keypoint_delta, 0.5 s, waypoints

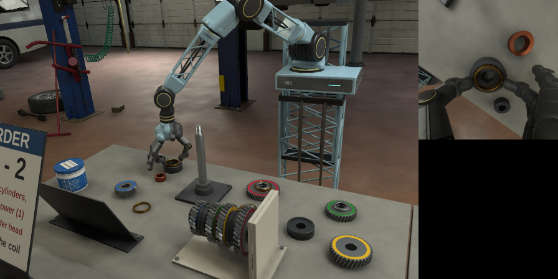R -203 667 1348, -1 100 0, -97 -1 -23, 56, tips 0 -40 164, 30 96 176, 0 39 167, -30 95 176. Base. Camera 1628, -3 40 92, 100 7 0

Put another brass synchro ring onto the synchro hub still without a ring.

R489472444495500496503499502t500500498i500526483m500498498r500528482
